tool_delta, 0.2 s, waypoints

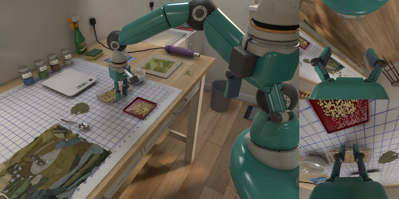R -136 495 709, -6 100 6, -73 0 -68, 22. L 162 245 276, 1 100 2, 22 1 -97, 96. Camera 527, -2 60 80, 100 4 0

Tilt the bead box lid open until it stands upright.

R511500472500500497487 L481483517507512492500
